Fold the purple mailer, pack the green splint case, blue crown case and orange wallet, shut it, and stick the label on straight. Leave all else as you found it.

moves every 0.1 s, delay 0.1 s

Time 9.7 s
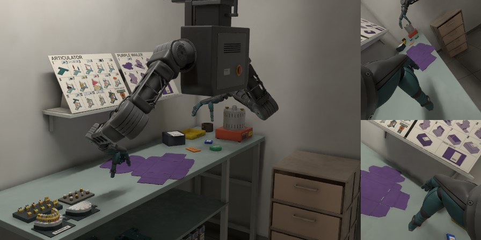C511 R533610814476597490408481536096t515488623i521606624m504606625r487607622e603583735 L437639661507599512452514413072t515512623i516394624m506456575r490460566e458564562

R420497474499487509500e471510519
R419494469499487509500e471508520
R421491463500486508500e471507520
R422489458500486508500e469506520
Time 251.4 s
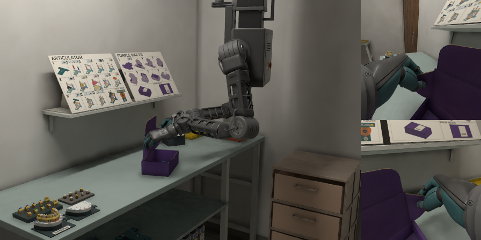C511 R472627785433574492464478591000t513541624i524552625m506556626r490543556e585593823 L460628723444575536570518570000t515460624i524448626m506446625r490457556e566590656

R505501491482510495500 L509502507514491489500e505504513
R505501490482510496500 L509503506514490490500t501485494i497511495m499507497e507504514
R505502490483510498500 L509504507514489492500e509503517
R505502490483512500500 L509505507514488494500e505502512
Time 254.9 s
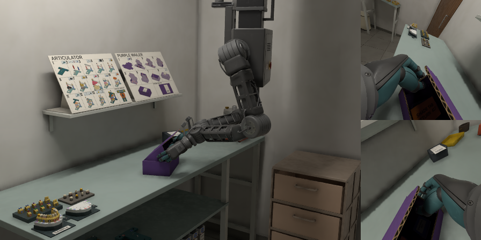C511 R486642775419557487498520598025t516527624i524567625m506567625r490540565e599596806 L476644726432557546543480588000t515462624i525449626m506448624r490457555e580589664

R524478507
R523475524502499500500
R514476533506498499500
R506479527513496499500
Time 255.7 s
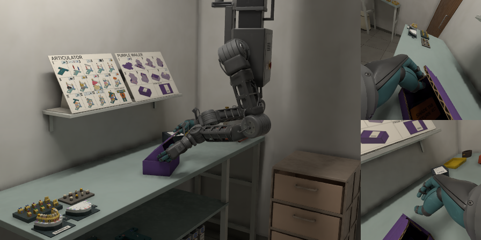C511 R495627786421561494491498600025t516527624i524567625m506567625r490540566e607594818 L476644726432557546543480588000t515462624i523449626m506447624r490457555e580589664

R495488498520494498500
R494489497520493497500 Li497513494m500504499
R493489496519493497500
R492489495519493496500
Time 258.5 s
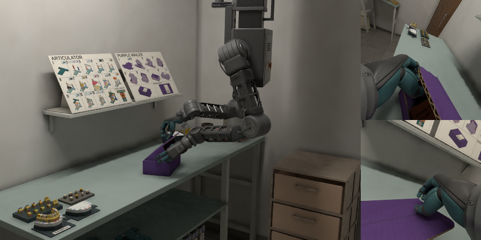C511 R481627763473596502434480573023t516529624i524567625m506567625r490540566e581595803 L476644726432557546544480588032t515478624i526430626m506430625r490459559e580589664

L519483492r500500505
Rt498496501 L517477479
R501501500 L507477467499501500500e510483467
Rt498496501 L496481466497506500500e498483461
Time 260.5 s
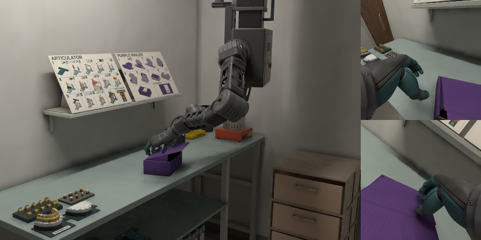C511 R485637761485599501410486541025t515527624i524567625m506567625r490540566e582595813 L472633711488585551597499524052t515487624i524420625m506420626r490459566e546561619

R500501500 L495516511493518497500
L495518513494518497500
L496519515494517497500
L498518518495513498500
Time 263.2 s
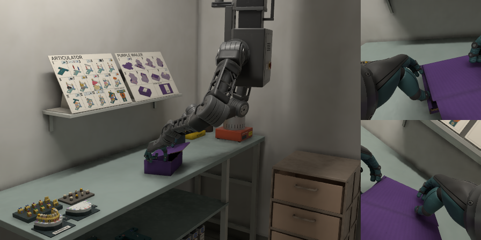C511 R485637760485599500410486541025t515527624i524567625m506567625r490540566e582595813 L472647726511591539599495485054t517489624i524420625m506420626r490459566e531568628

Rt501500500 L505514501t498496501i500499501
L506515502t497495501
Lt497495500i500500501m500502499
L507515502t497490499i500502500m500504499r500500498
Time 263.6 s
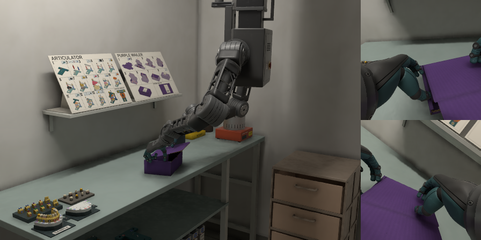C511 R485637760485599500410486541025t515527624i524567625m506567625r490540566e582595813 L472647726511591540599495484055t518490625i524422625m506420626r490459566e531567628

Lt498485499i499504500m500506499r500500497
hold
Lt497487499i499504500m500502500r500500497
R504500498500499500500t500505500i500496500m500495500 Lt497491500i499502500m500498500r500500497
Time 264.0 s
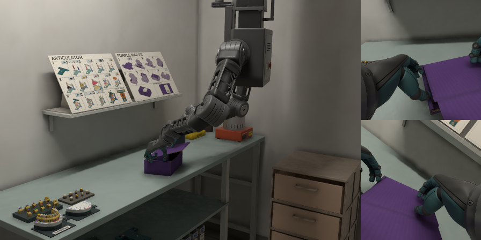C511 R485637760485599500410486541025t515527624i524567625m506567625r490540566e582595813 L472647726511591540599495485052t518490624i524421625m506425624r490459563e531568628

R513501481502496500500 Lt497492500i500501500
R523501461504493501500i500495500m500495500 Lt497493500m500497501r500499498
R530503448504492501500t500503500i500495500m500495500 Lt497494500
R534506449504492501500t500497501i499500500m500499500e504501477 Lt497495500i500499500m500498500r500500501
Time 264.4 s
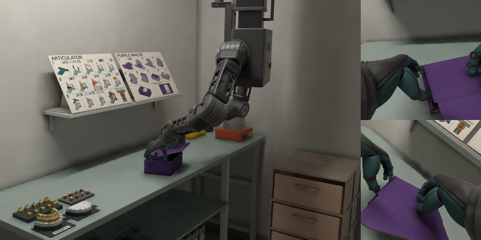C511 R489637753484599502408485536013t515534624i524563625m506562625r490541566e583595810 L472647726511591540599495485053t518490624i524421625m506423625r490459560e531568628

R540513459503494500500t501507498i499496499m500495498r500500499e509501483
R543522472502496500500t502518493i498490496m500490495r500500497 Lr500501503
R535527485t503525489i498486495m499486493 Lt497493500i499500500
R520527495t502516492m499490495r500500497 Lt497491500i499501500m500501500r501500500
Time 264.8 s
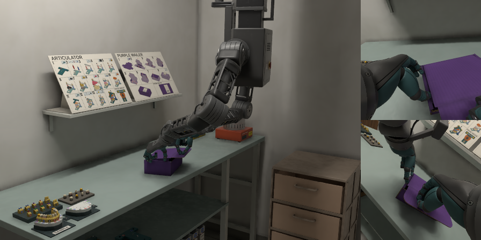C511 R503641735483598505405482527000t516544621i523557624m506556624r490541564e587596803 L472647726511591540599495485054t518490624i524421625m506421625r490459562e531568628

R506524501t501509496i499493498m499495498r500500497 Lt497490500i499503500m500502500r500499498
R502521502t500501500i500497499m500499500 Lt498489500r500500497
R499518503t499486505i501503502m501507504r500500505 Lr500500497
R497517503i501504502 Lt498491500i500502500r500499498
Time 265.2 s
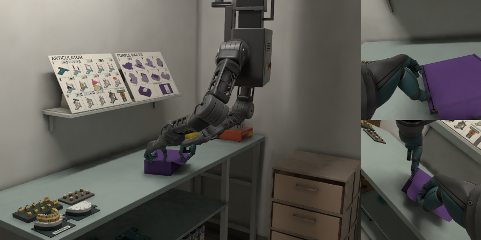C511 R507651734483598505405482527000t516547620i523555624m505553622r490541561e589596802 L472647726511591540599495484053t518490624i524421625m506423625r490459560e531567628

R496516504 Lt497492500
R497514504i501504502r500500501 Lt497493500i500501500m500499500
R504512502 Lt497494500r500500501
R514510499i501503501 Lm500498500r500501502
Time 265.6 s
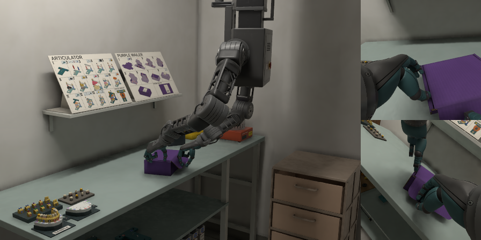C511 R505656734483598505405482527008t515535624i524558625m506557625r490540566e588596801 L472647726511591540599494485053t518490624i524421625m506423625r490458559e531567628

R523505493501500502500
R528499489502500505500e511501496 Lt497493500m501500500
R529495486502500507500e511501495 Lt497491500i499502501m500501500
R528493487502500507500i499499499m500501500e511500495 Lt497490500m500502500r500499499
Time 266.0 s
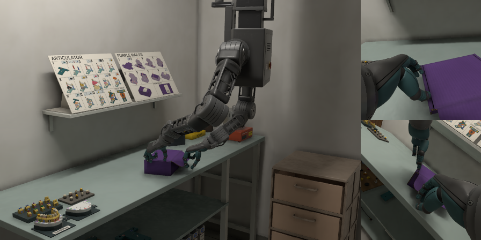C511 R513657730478597506406477526010t515535624i524560626m506558626r490540566e591596800 L472647726511591540599494485054t518490624i524421625m507421625r490459561e531568628

R522486492502500506500i499498499e510500497 Lr500499498
R513480497502500505500m500500499 Lt497491500
R506485501m500499500 Lt497493500m500499500
Lt497494500i500501500r500500501
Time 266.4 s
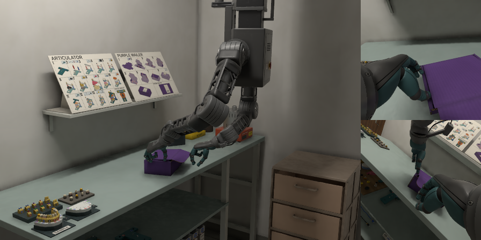C511 R520651727470595509408469526009t515535624i523558625m506559625r490540566e595596799 L472647726511591540599495485053t518490624i524421625m506423625r490458559e531568628

Lm500498500r500501502
Lt497495500i499500500r500501503
hold
Lt497494500
Lt497491500i500501500m500501500
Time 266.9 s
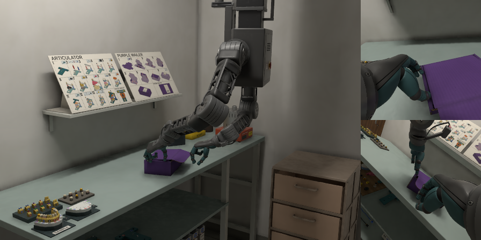C511 R520650727470595509408469526009t515535624i523558625m506558626r490540566e596596799 L472647726511591540599495484054t518490624i524421625m506421625r490459562e531568628

R503501502 Lt498490500i500502500m500502500r500500498
hold
Lr500499497
R502500502 Lt497492500
Lt497493500i500501500m500499500
Lt497494500r500500501
R501505503501500503500 Lt497495500m500498500r500501502
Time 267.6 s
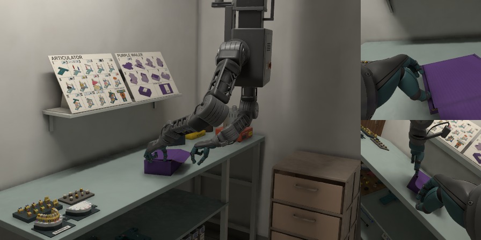C511 R520650727470595509408469526009t515535624i523558625m506558626r490540566e596596799 L472647726511591540599495485053t518490624i524421625m506423625r490458559e531568628

R500514505503500510500 Li499500500r500501503
R496519507504500513500 Lt497494500i499501500
R489516508503500511500 Lt497492500m500501500
R483508509502500507500 Lt497490500i500503500m500502500r500499499
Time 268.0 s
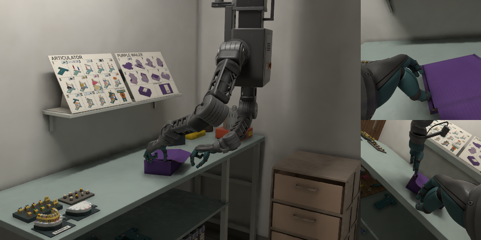C511 R518655728459590512413457524009t515535624i523558625m506558626r490540566e595596799 L472647726511591540599495485054t518490624i524421625m506421625r490459561e531568628

R484502508501500504500 Lr500499498
R487498506501500502500 Lr500499497
R489495505501500503500 Lt497491500i499502500
R488492505501500504500e490500503 Lt497493500m500499500
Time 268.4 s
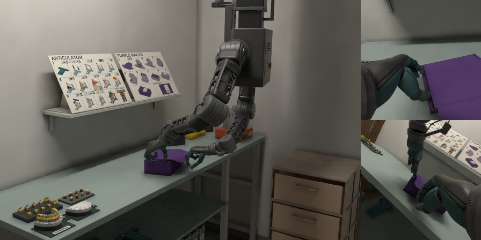C511 R512656731454588513416452524007t515535624i523558625m506556625r490540566e591596798 L472647726511591540599495485053t518490624i524421625m506423625r490458560e531568628

R487491506501500505500m500506501 Lt497494500i499502500r500500501
R486491506501500504500m501508502 Lt497495500i500501500r500501502
R486492506501500504500m501510503 Lt496497500m500499500r500501503
R487491504501500503500m501510503 Lt495499501
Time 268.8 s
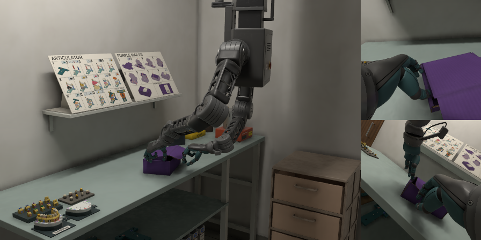C511 R507652732448584515419446523006t515535624i523558625m506553623r490540566e588596799 L472647726510591540599495485051t520486624i524418625m506422625r490459560e531568628

R486490505501500502500m501511504 L506515500t495500501r500501502
R485490505m501511504 Lt495501501i499503501m500499501r500500502
R485490505m501510504
R487492505500499497500 Lm500499500
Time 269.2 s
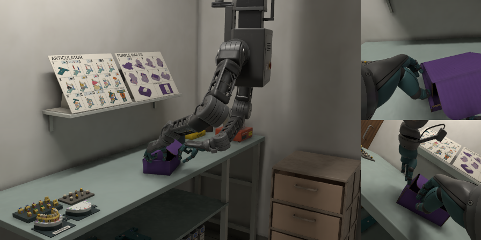C511 R502648734446583516421444523009t515535624i523558625m506559625r490540566e586596800 L472647726511591540599495485051t520486624i525419625m506421625r490459563e531568628

R489496504498499491500 Lr500500501
R488499505496500486500
R488500505495500483500m500503501e493499502
R490500505496500484500m500502500
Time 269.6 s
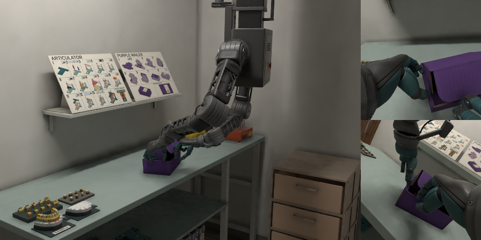C511 R497647735456589512414455525010t515535624i523558625m507562627r490540566e585596801 L472647726510591541599496485051t520486624i525419625m506420625r490459564e531568628

R494500503m500501500
hold
Rm500501500
hold
R501501502m500500501
R499501506500498499500m500500501
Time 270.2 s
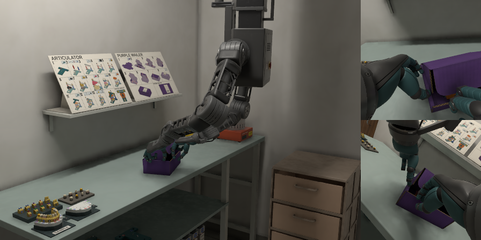C511 R495647735466594510410465526010t515535624i523558625m506560626r490540566e583596801 L472647726510591541599496485051t520486624i525419625m506420625r490459564e531568628

R496500510500497499500
R496500511500497499500m500501500
R497501507500499498500 L507516500
hold
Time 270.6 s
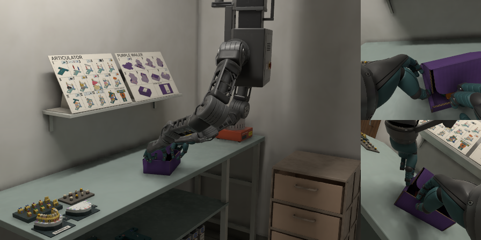C511 R494647737467594509409466523008t515535624i523558625m506557625r490540566e583596804 L472647726510591541599496485051t520486624i525419625m506420625r490459564e531568628

Rt500501500
hold
hold
R518499503499500498500t500489500i500511500m500516501
R535498504499500497500t500476500i500522500m499527499 Lr500501501
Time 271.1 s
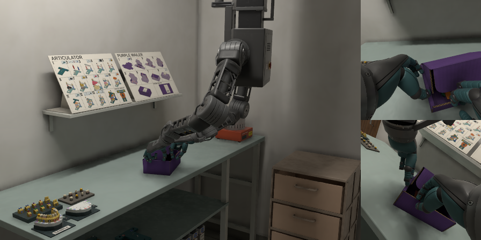C511 R494647738468594509409467523008t515535624i523558625m506557625r490540566e583595804 L472647726510591541599496485051t521486624i525419625m506420625r490459564e531568628

R547497505499499496500t500476500i500523500m499535498
R545493505500500496500i500516500m498529497
R538479507499500495500m499520497e521500515
R529466508499500495500m499509498e515499514
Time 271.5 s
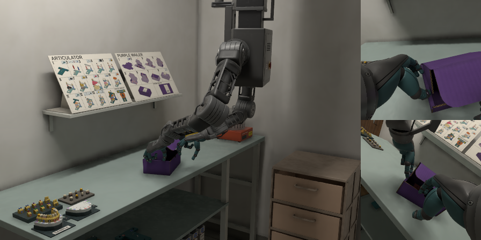C511 R510644739472596507407471523062t515511624i524583625m505594623r490540566e593596809 L472647726510591541599496485051t521486624i525420625m506420625r490460565e531568628

R516454510499500494500m501492502e508499511
R507450510499500494500m501486503e502499504
R494451513499500494500m501487503
R483459516499500495500m501493501
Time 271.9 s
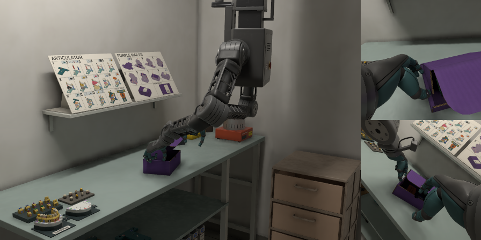C511 R516626742480598505405479523062t515510624i524584625m506589625r490540566e597596813 L472647726510591541599496485051t521486624i525419625m506420625r490460565e531568628

R467474518499500496500
R457489519500500497500
R454500519499500497500
R458505519497500497500
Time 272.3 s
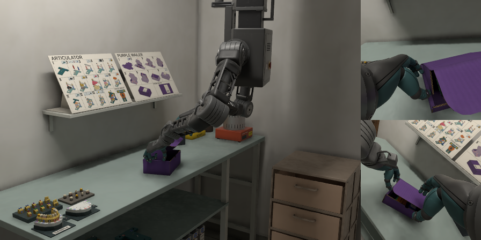C511 R502617749485599504404485523060t515510624i524584625m507584625r490540566e589596813 L472647726510591541599496485051t521487624i525420625m506420625r490460565e531568628

R466512519495500498500
R475515517494499499500
R488512511496499499500
R496506505
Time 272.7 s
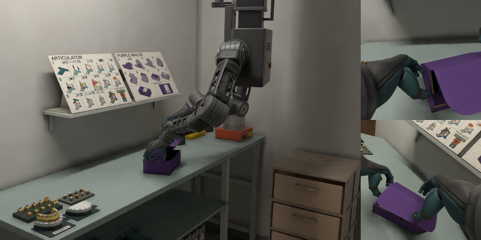C511 R489621755488599497403489524059t515510624i524584625m507584625r490540566e583595815 L472647726510591541599496485051t521487624i525420625m506420625r490460565e531568628

R501501501
hold
hold
hold
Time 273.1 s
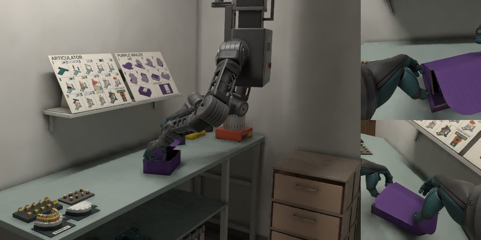C511 R488622756488599496403489523059t515510624i524584625m507584625r490540566e582594816 L472647726510591541599496485052t521487624i525420625m506420625r490460565e531568628

hold
R503501500
hold
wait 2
R501507499
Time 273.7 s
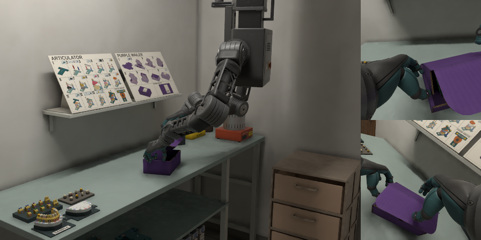C511 R488622756488599496403489523059t515510624i524584625m507584625r490540566e582594815 L472647726510591541599496485052t521487624i525420625m506420625r490460565e531568628

R500513497500501500500
R500516498501501503500
R501515501501501506500
R500515502501500506500
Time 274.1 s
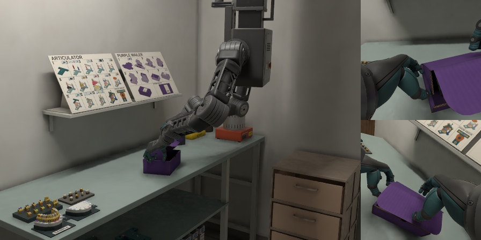C511 R487625754487599497404488524059t515510624i524584625m507584625r490540566e583595815 L472647726510591541599496485052t521487624i525420625m506420625r490460565e531568628

R497515503
R493514503500500498500
R492513504499500495500
R491511504499500495500
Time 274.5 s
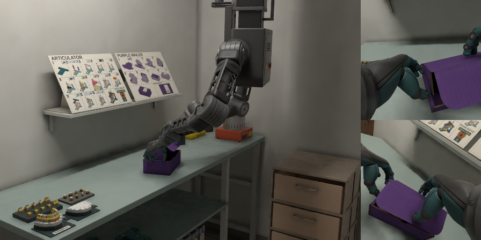C511 R485632755484599497404485524061t515508624i524584625m507584625r490540566e583595815 L472647726510591541599496485051t521486624i525419625m506420625r490460565e531568628

R492511504499500497500
R497514503500500500500t500503501
R504517501501500504500t500505501
R508516500503500509500
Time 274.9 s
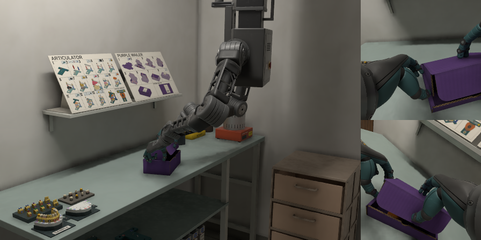C511 R482635756487599496404488524063t515506624i524584625m507584625r490540566e581594814 L472647726510591541599496485051t521487624i525420625m506420625r490460565e531568628

R509514500503500512500t500507500
R510512500503500513500t500508500i500496500m500496500
R510511500503500513500t500507500r500500498
R508508500t500505500m499494499r500500497
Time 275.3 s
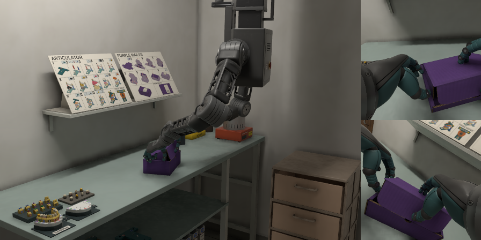C511 R485640755471596500407472524062t515508625i524583625m507586625r490540566e586595815 L472647726510591541599496485051t521487624i525420625m506420625r490460565e531568628

R506508501501500503500
Rr500500498
R505507501501500500500
hold
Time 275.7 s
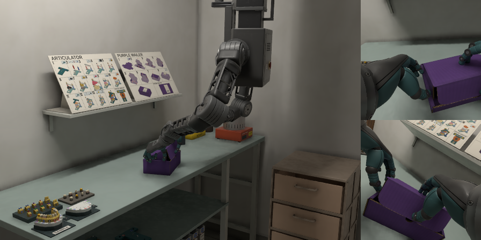C511 R485641755466594501409466523061t515508624i524583625m506585625r490541562e588595816 L472647726510591541599496485052t521487624i525420625m506420625r490460565e531568628

Rr500500499
R502504503500500497500t501504500
R499501504499500493500
R496500504498500492500m500494500r500501499
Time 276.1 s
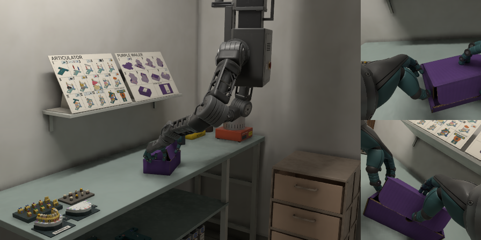C511 R485641755467594501408468523062t515508624i524583625m506585625r490541561e588595815 L472647726510591541599496485052t521487624i525420625m506420625r490460565e531568628

R496503504499500493500t500506500m500496500
R499506504500501497500i500499500
R502509503500501501500i500501500m500499501r500500499
R505511502501500504500
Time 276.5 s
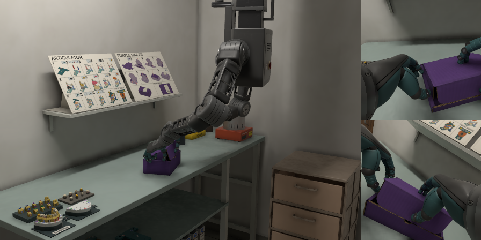C511 R484640755473596500407473523062t515505624i524581625m507583624r490542561e585595815 L472647726510591541599496485051t521486624i525420625m506420625r490460565e531568628

R506513502502500505500r500500499
R506513502502500504500i500498500m500497500
R505512502501500502500
hold
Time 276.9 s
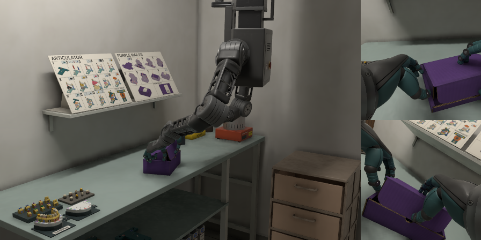C511 R484641755465594501409466523064t515506624i524584625m506586625r490542559e587595815 L472647726510591541599496485052t521487624i525420625m506420625r490460565e531568628

hold
R501502503499501494500r500499501
R499495504498501490500
R493494505497500486500
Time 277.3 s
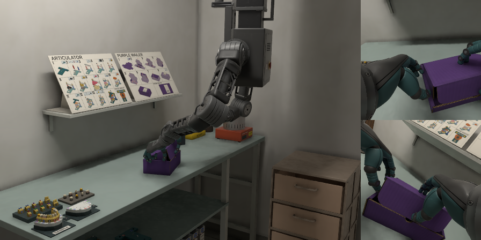C511 R484641755469595501408470524063t515506624i524583625m507586625r490541560e587595815 L472647726510591541599496485052t521487624i525420625m506420625r490460565e531568628

R490495505497500486500t500508500i499496500m499495500r500500501
R490498504497500488500
R494501503498500492500t500509500i500499500
R499505503500500498500r500500499
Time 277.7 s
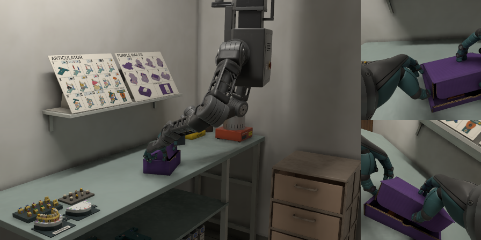C511 R481639756485599497404487524059t515506624i523579625m506582625r490541561e582595814 L472647726510591541599496485051t521486624i525419625m506420625r490460565e531568628

R502507502501500502500t500508500r500501498
R505509501501500505500t500506500i500501500m500500501
R506509501501500506500t500505500r500501500
R507510501502500507500t500504500r500499502
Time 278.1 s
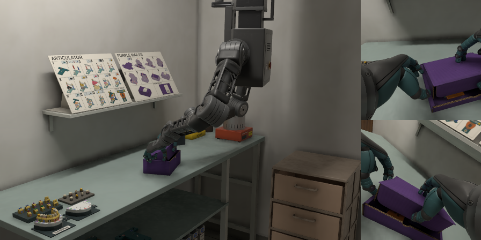C511 R481640756482598497404483524059t515506624i524579625m506581624r490542559e582595814 L472647726510591541599496485051t521486624i525419625m506420625r490460565e531568628

R507509501502500507500i500501500
R508509501502500508500t500504500r500499502
R509508500502500508500r500500502
R507506500t500507500i500499500m500497499r500500501
